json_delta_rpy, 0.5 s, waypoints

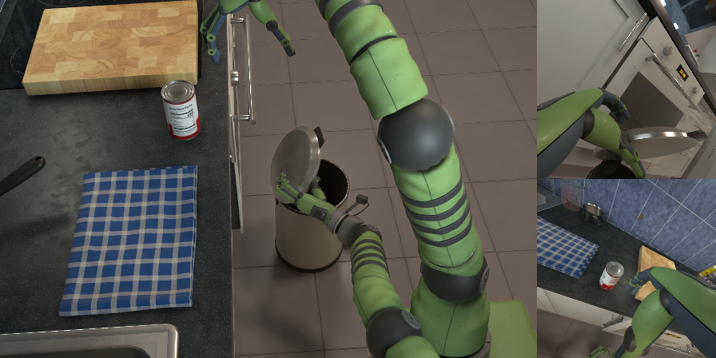R 414 -536 952, -10 5 -99, 98 -17 -11, 118, tips 16 -27 141, 23 111 144, 6 110 144. L 304 -681 422, 19 -96 -22, -93 -11 -35, 82, tips 15 8 143, 23 -89 144, 6 -89 144. Camera 427 351 1624, -2 -65 -76, -100 7 -2

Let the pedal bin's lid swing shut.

{"right": {"position": {"x": -0.1, "y": 0.0, "z": 0.0}, "thumb": {"thumb_x": 0.1, "thumb_y": 0.0, "thumb_z": 0.0}, "index": {"index_x": -0.1, "index_y": -0.2, "index_z": 0.0}, "middle": {"middle_x": 0.1, "middle_y": 0.2, "middle_z": 0.0}}, "left": {"position": {"x": 0.1, "y": -0.2, "z": 0.0}, "rotation": {"roll": 0.0, "pitch": 0.0, "yaw": -0.1}, "grip": 0.68, "thumb": {"thumb_x": -0.2, "thumb_y": 0.1, "thumb_z": -0.4}, "index": {"index_x": -0.1, "index_y": 0.0, "index_z": 0.0}, "middle": {"middle_x": 0.0, "middle_y": -0.1, "middle_z": 0.0}}}
